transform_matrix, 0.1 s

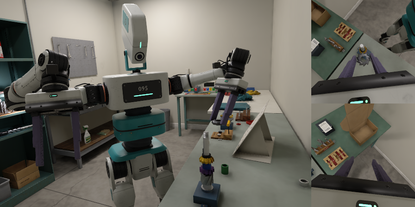R 570 -382 1121, 46 -7 -88, -14 -99 0, 72. L 480 180 1097, -2 -41 -91, -100 6 0, 55. Base. Camera 1089 -342 1325, -90 39 -19, 41 91 -7
right matrix: 0.876 -0.140 0.462 0.570 -0.123 -0.990 -0.067 -0.382 0.467 0.002 -0.884 1.121; gripper: 0.072
left matrix: -0.054 -0.998 -0.019 0.480 -0.911 0.057 -0.407 0.180 0.408 -0.004 -0.913 1.097; gripper: 0.055
base: 0.000 0.000 0.000

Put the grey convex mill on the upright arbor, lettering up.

right matrix: 0.875 -0.140 0.462 0.570 -0.123 -0.990 -0.067 -0.382 0.467 0.002 -0.884 1.121
left matrix: -0.054 -0.998 -0.019 0.480 -0.911 0.057 -0.407 0.168 0.408 -0.004 -0.913 1.096; gripper: 0.045
